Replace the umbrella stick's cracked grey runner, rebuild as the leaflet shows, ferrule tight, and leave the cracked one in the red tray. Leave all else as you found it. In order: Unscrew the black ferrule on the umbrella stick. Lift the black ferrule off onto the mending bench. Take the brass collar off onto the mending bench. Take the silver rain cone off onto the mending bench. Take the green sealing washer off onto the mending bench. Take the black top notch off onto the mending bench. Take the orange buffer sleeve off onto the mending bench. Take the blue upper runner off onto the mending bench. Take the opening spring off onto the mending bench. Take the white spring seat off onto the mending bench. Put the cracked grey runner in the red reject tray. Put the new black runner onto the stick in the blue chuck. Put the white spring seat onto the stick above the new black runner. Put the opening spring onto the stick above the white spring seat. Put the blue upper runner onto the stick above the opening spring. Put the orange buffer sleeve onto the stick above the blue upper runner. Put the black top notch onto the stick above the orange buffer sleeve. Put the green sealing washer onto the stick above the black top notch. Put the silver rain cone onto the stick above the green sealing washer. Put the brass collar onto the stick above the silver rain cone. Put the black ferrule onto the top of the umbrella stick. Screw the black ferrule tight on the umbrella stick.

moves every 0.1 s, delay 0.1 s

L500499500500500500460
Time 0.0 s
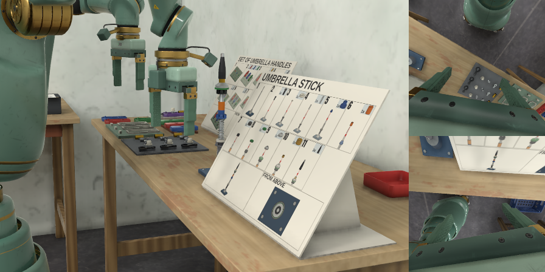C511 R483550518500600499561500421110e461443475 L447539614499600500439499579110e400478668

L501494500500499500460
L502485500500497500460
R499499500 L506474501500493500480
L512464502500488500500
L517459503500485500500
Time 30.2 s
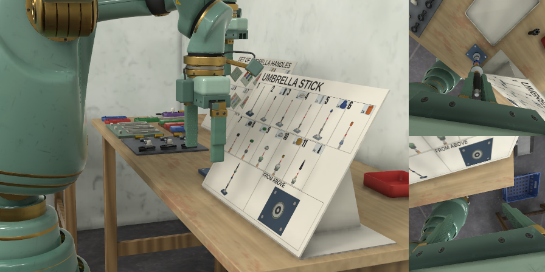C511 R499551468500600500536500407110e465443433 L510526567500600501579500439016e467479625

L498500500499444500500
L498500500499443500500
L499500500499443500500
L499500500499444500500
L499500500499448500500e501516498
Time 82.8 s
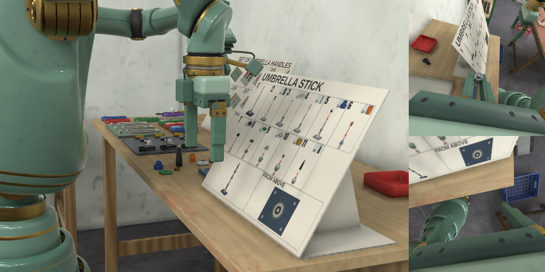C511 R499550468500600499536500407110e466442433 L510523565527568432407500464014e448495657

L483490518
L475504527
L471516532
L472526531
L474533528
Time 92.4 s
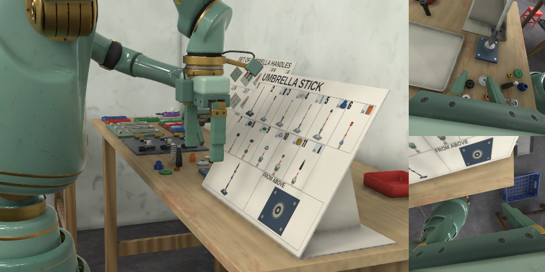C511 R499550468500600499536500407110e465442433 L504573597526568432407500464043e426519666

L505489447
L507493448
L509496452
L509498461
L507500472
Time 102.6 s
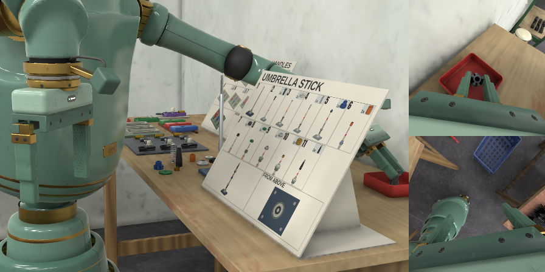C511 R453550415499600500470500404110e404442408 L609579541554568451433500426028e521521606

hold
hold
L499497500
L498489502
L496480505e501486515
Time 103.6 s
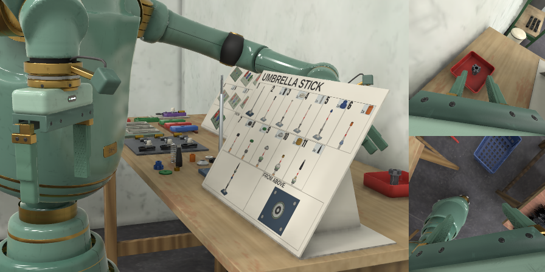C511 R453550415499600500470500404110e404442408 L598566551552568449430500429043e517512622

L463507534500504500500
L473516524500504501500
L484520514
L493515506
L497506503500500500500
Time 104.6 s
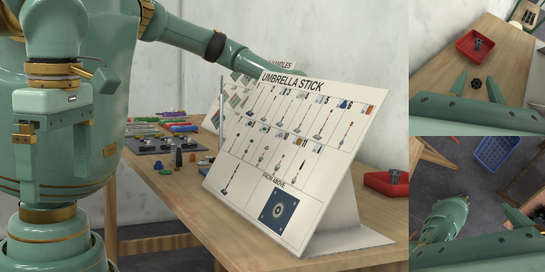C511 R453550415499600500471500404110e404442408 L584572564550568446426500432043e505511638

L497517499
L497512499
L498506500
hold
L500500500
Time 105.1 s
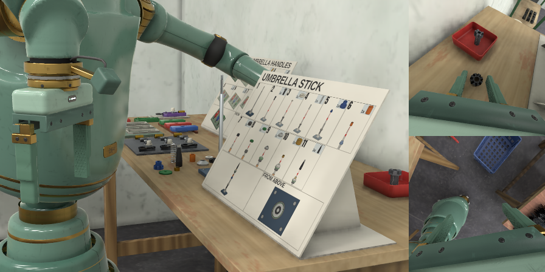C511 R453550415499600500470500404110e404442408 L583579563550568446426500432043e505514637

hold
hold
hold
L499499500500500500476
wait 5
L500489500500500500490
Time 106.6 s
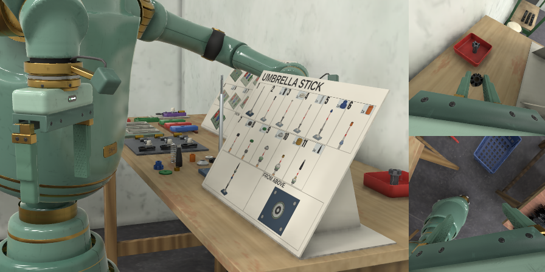C511 R453550415499600500470500404110e404442408 L583565562550568446427500432027e505508640

L493445488500513500500
L492446485500515500500
L490447481499516500500
L488449477499516501500
L486451473500516501500
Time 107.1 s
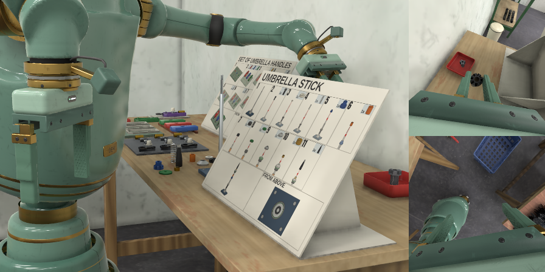C511 R453550415499600500470500404110e404442408 L579537556537568437414500450027e506499641

L484454469500516500500
L481458466500516500500
L479462463500516500500
L478467459500515500500
L476471457499515500500e519487472
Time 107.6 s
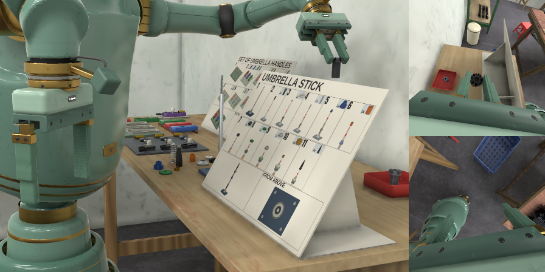C511 R453550415499600500470500404110e404442408 L572516541519568430404500474027e515492632

L474477455499515500500e517488472
L472482454500515500500
L471486453500516500500
L470490453499516500500
L470495452499515500500
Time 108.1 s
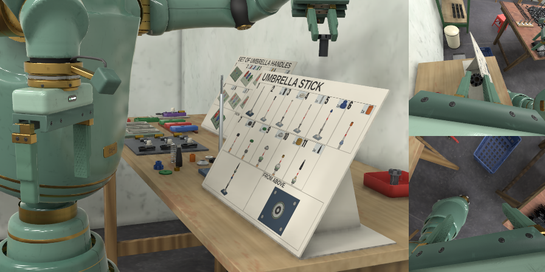C511 R453550415499600500470500404110e404442408 L557502515497569427400500504027e525486615

L470498454500514500500
L474500460500512500500
L480501470499510500500
L489501484499506500500
L496500495
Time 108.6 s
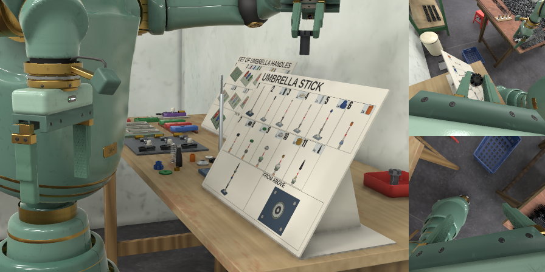C511 R453550415499600500470500404110e404442408 L543502493479568430404500528027e530485596

hold
L499499501
hold
B499500506
B497501517
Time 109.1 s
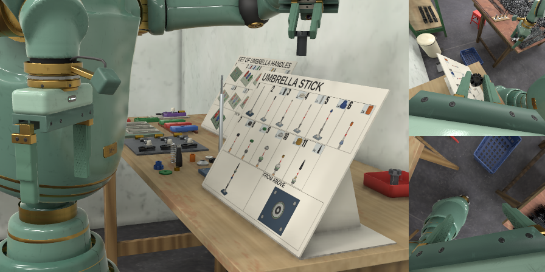C511 R453550415499600500471500404110e404442408 L542502492478568430405500530027e530486595

B494502531
B491502543
B489502553
B488503562
B486503570
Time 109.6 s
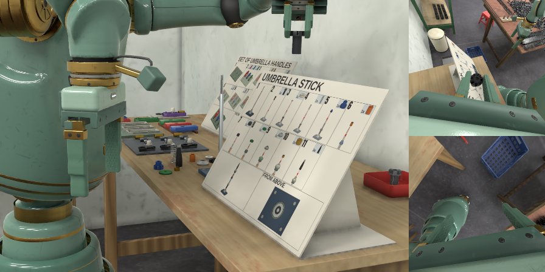C511 R466550424499600500485500401110e417443410 L543502513488568428401500516027e518486611

B485503575
B484504578
B484504579
B485503577
B486503572
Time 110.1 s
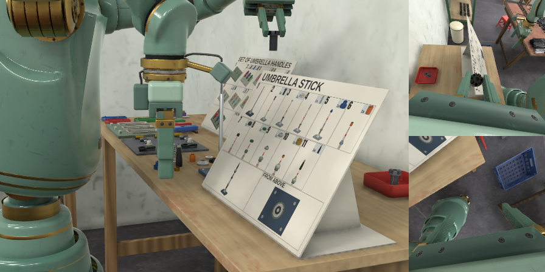C511 R485550444499600500510500400110e443443419 L538502550507568427400500491027e486486640

B486503566
B488503558
B491502548
B493502536
B495501524
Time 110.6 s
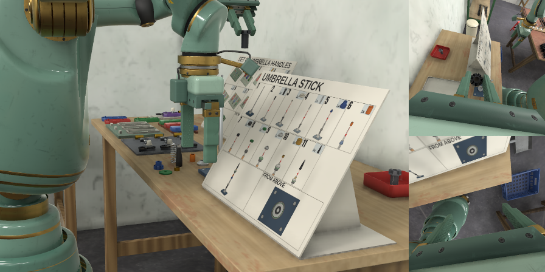C511 R498550467500600499534499406110e462442431 L523502582524568431406500467027e454486657

hold
hold
hold
hold
hold
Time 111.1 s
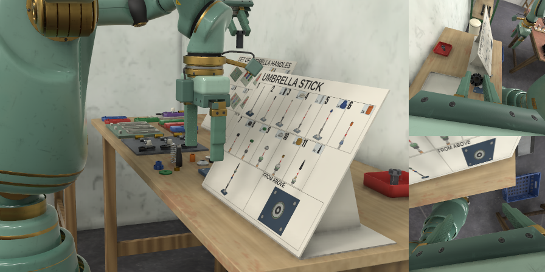C511 R499551469500600499536500407110e465442434 L522502586526568431407500464027e447486659

hold
hold
L496500493
L491502485
L486506475
L482511469
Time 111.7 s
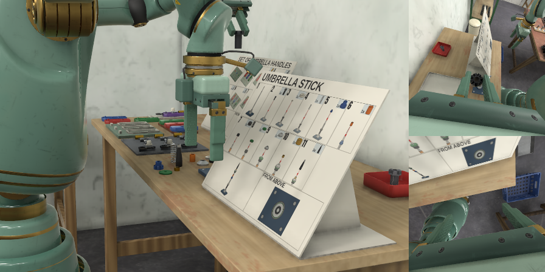C511 R499550469500600499536500407110e465442434 L520502583526568431407500464027e448486659

L481517466500500500500
L482520468
L486519475
L490517484
L495519493
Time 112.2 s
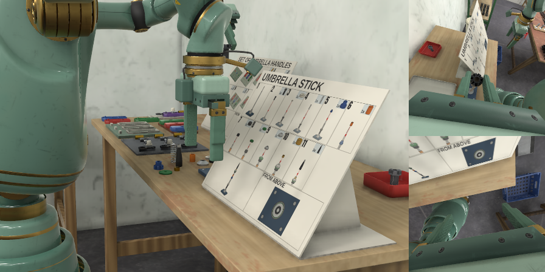C511 R499550469500600499536500407110e465443434 L512510568526568432407500464027e450490657

L498524498
L500530500
L500532500
L499522500
hold
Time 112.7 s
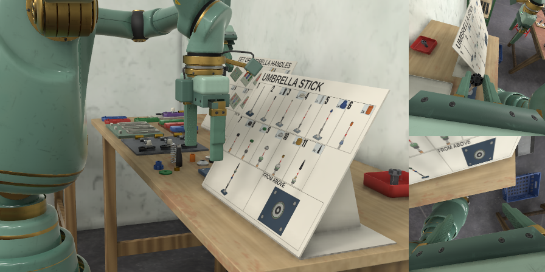C511 R499550469500600499536500407110e465443434 L510525565526568431407500464027e449498657

hold
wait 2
L500499501
hold
L500504501
L500509500
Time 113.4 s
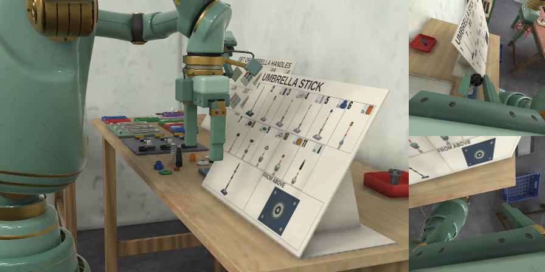C511 R499550469500600499536500407110e465442434 L510526565526568432407500464027e449499657

hold
L499503500
hold
hold
hold
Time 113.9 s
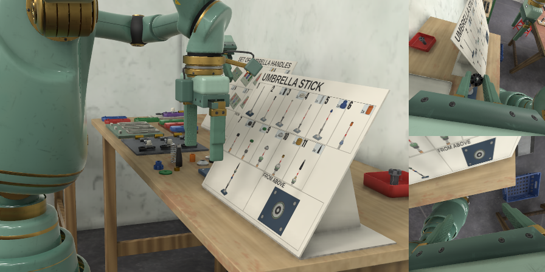C511 R499550469500600499536500407110e465443434 L510529565526568431407500464027e449500657

hold
L500500501
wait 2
L500512501501499500500
L500526501
L500539501
L500546501
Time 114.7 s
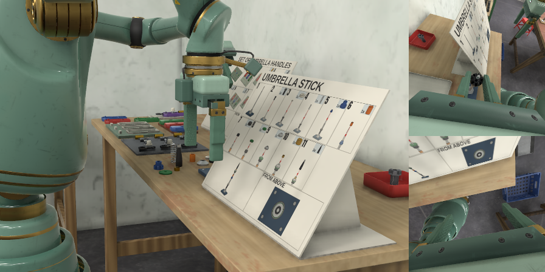C511 R499550469500600499536500407110e465442434 L510533565526569432407500464027e448503657

L500551501
L500551502
L500546502
L500540502
L500530502
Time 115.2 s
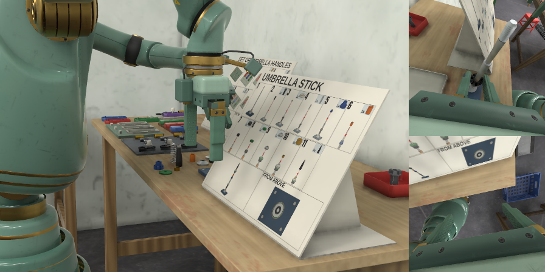C511 R499550469500600500536500407110e465442434 L510557565526568432407500464027e446516655

L500519502
L500509502
hold
hold
L500501502501500500516
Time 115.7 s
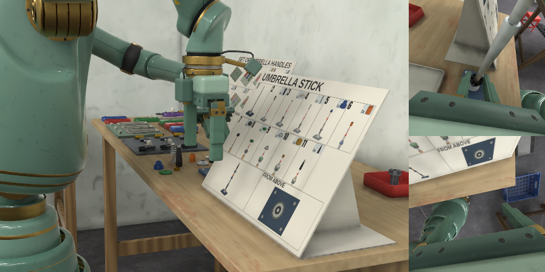C511 R499550469500600499536500407110e465442434 L510568565526568431407500464027e444521653

hold
hold
hold
L498498503
L496498512
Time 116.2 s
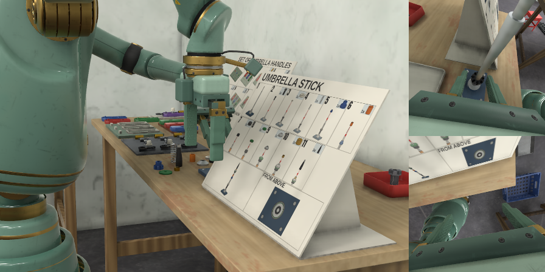C511 R499550469500600499536500407110e465442434 L510568565526568432407500464043e444521653

L493498524
L491499536
L491501543
L492503546
L494506547
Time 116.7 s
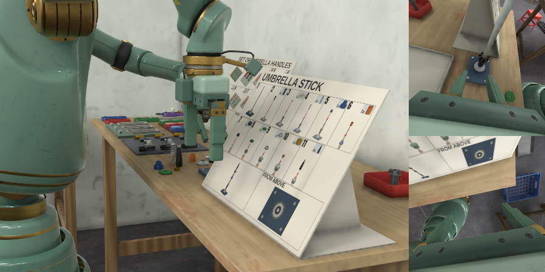C511 R499550469500600500536500407110e465443434 L506568582527568432407500464043e436520661

L495509547
L496514545
L497519543
L498522535
L498522522
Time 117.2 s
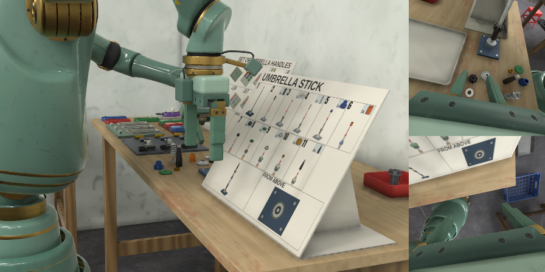C511 R499550469500600500536500407110e465443434 L504574604526568432407500464043e424520668

L499518510
L500509504
hold
hold
hold
L499505499
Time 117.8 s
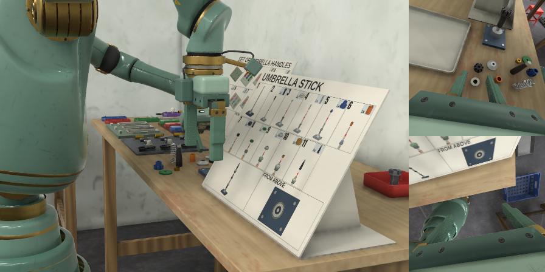C511 R499550469500600499536500407110e465442434 L504582610526568432407500464043e423522667

L499510499
L499511499
L500508500500499500500
hold
hold
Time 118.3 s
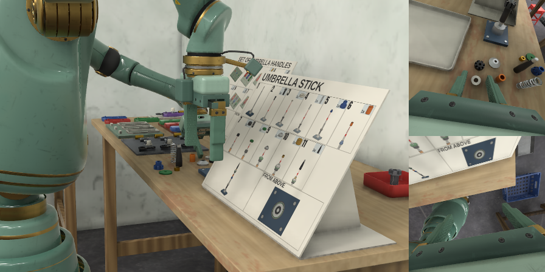C511 R499550469500600499536500407110e465442434 L503586610527568432407500463043e423524666

hold
L500500499500500500470
hold
L499499500
hold
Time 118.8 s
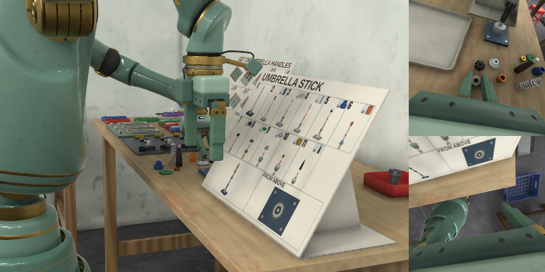C511 R499550469500600499536500407110e465442434 L504586610527568432407500463021e423525666

hold
L500500500
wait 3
L500490499
L500479499
L500465498
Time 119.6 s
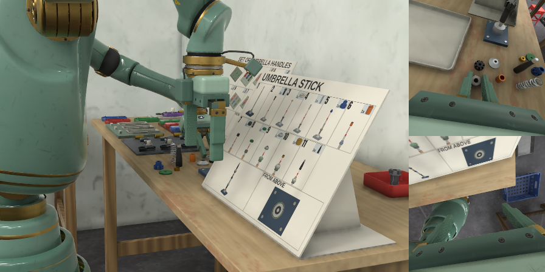C511 R499550469500600499536500407110e465443434 L503586610527568432407500463021e423524667

L500455495
L500449491
L501447488e504474508
L502447484
L502447481
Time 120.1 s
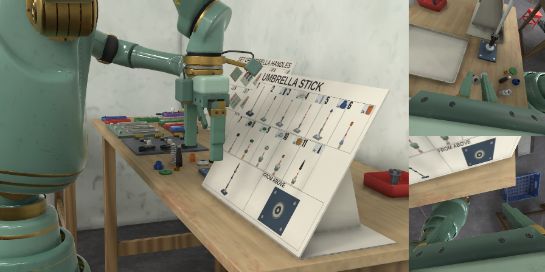C511 R499550469500600499536500407110e465443434 L504562606527568432407500463021e423513671

L502449477
L503451475
L504453471
L504456467
L505459463
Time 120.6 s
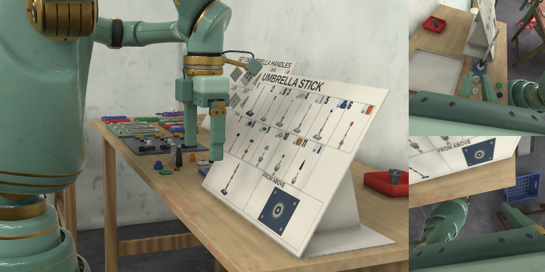C511 R499550469500600499536500407110e465443434 L506538596527568432407500463021e430502671

L505464459
L506473455
L506482454
L505494461
L503504473499500499500
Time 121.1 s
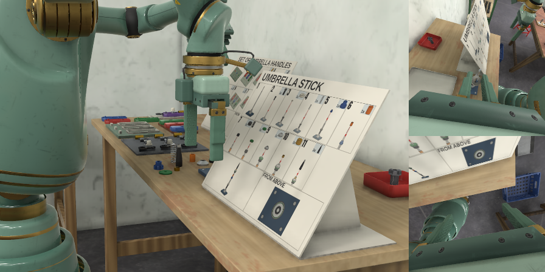C511 R499550469500600499536500407110e465442434 L509519572526569432407500463021e445494661

L501515487
L500522496
L500530500
L500533501
L499522501
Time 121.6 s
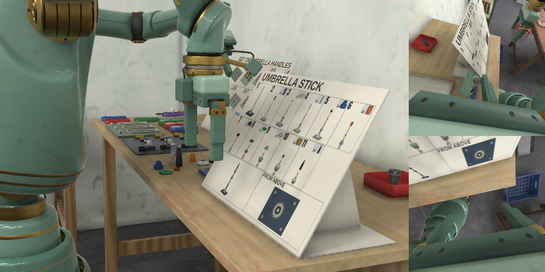C511 R499550469500600499536500407110e465442434 L510528565527568432407500463021e449499657

L499508500
hold
hold
hold
hold
L499503500
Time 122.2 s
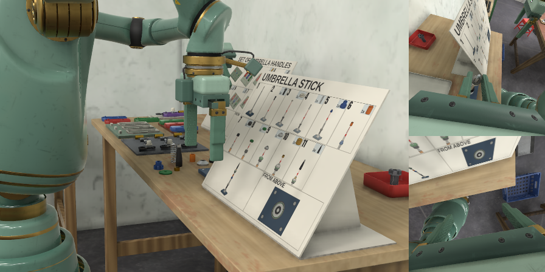C511 R499550469500600499536500407110e465442434 L510534565527568432407500463021e448502657

L499508500
L500507500
L500503500
hold
hold
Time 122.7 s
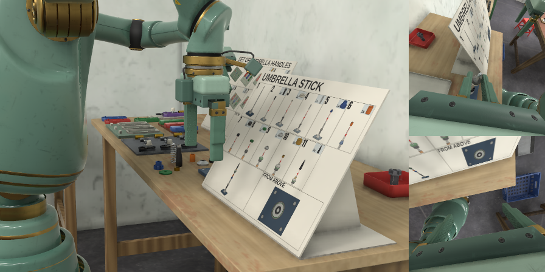C511 R499550469500600499536500407110e465443434 L510536565527568432407500463021e448504657

L500512500
L500525500
L500538500
L500545501e496519497
L500545500e496519496
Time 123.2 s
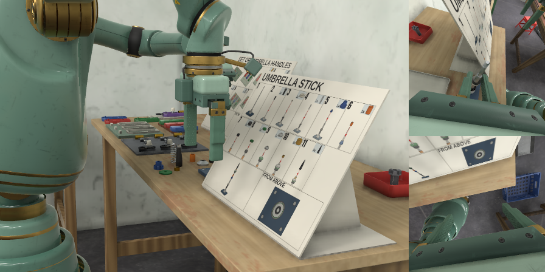C511 R499550469500600499536500407110e465442434 L510548565527568432407500463021e447509656

L499539501e496519495
L499529501
L500518500
L500509500
hold
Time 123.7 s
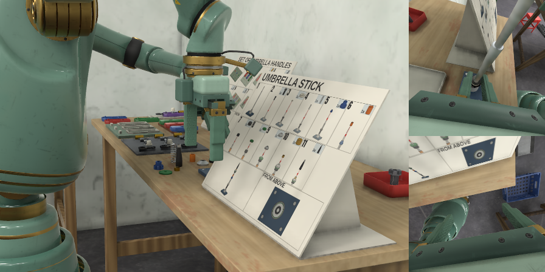C511 R499550469500600499536500407110e465442434 L510564565527568432407500463021e445517654

hold
L499500500501500500516
hold
hold
hold
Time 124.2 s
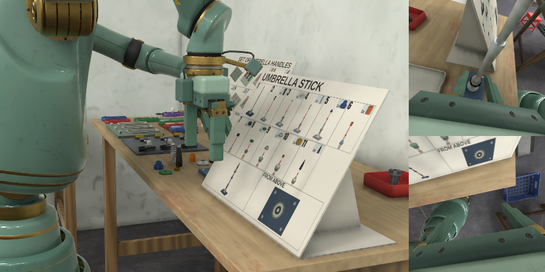C511 R499550469500600499536500407110e465442434 L510564565527568432407500463037e445517654

L498499504
L495498511
L488496521
L480495530
L473496534
L470497534
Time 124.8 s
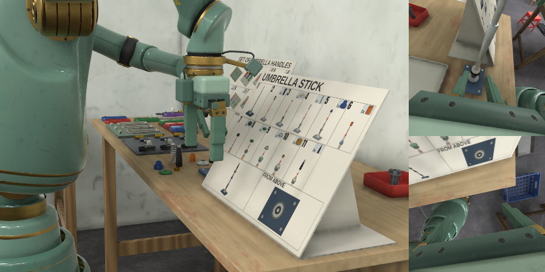C511 R499550469500600500536500407110e465442434 L505563573527568432407500463037e439516661

L468498533
L466500532
L465505531
L466510530
L471515523
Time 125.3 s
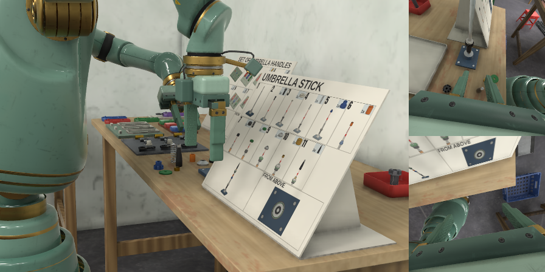C511 R499550469500600500536500407110e465443434 L490563589528568432407501463037e418513673

L481519514
L490516507
L496508503
hold
hold
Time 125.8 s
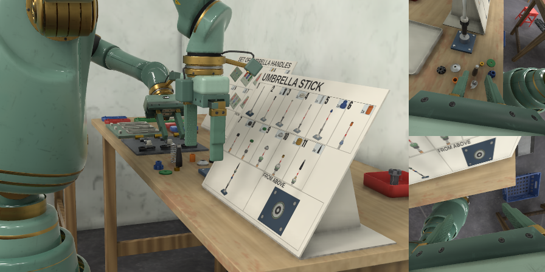C511 R499550469500600499536500407110e465442434 L479570597527568432407500463037e407514676

L500509500
L500518500
L500524500
L499525500
L499521500
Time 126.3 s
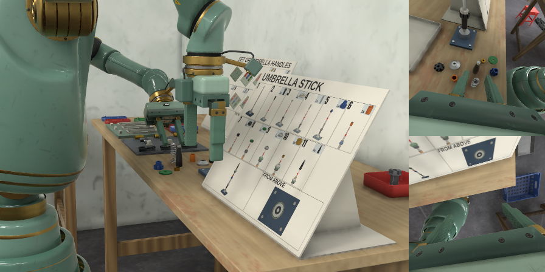C511 R499550469500600499536500407110e465442434 L479577597527568432407500463037e408517675

L499514501
L500507500501500500500
hold
hold
hold
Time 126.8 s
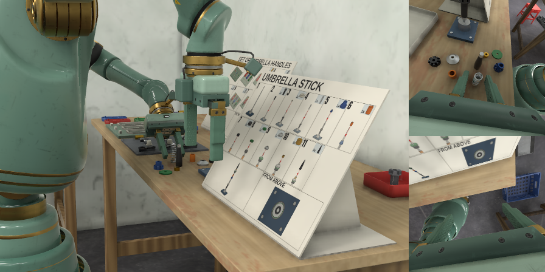C511 R499550469500600499536500407110e465442434 L479583597527568432407500463037e409520673

L499499500500500500472
hold
L500500500
hold
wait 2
L500491500
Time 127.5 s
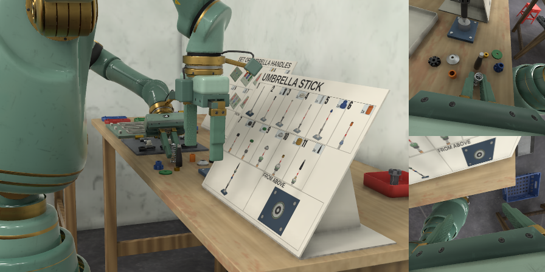C511 R499550469500600499536500407110e465442434 L479583597527568432407500463014e409520673

L500479500
L502465498e501482507
L503455496
L505449493
L507446490
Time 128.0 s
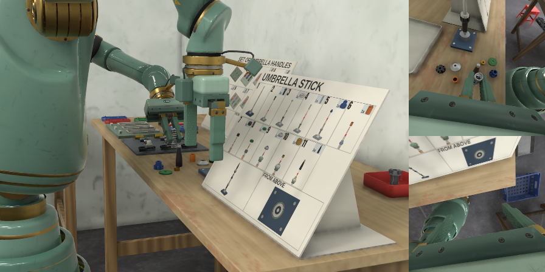C511 R499550469500600499536500407110e465443434 L480573597527569432407500463014e409513676

L510446488
L512448486
L515450483
L517451481e528481494
L520453478499500500500e532480491
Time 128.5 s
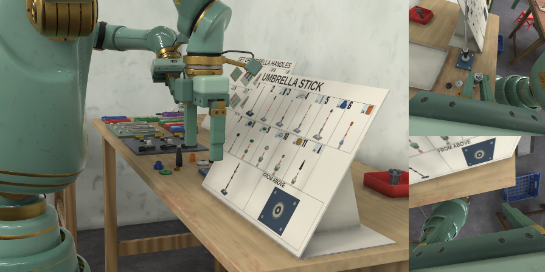C511 R499550469500600499536500407110e465442434 L486543590527569433407500463014e417504676

L522455476
L525459472
L527463470
L530472467
L531482466
